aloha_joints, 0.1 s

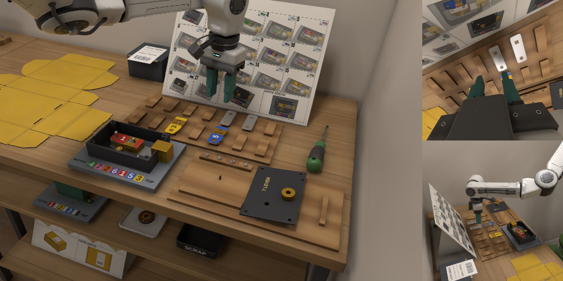R joints -38 55 77 67 -53 -88 -16, 871 -16 940, -2 0 -100, -17 -98 0, 38. Torso joints 609. Base. Camera 155 -299 1368, 74 31 -60, 41 -91 4
[-0.656, 0.956, 1.337, 1.171, -0.927, -1.538, -0.283, 0.40, 0.609, 0.000, 0.000, 0.000]

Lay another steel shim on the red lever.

[-0.516, 0.976, 1.269, 0.965, -0.923, -1.453, -0.436, 0.40, 0.609, 0.000, 0.000, 0.000]
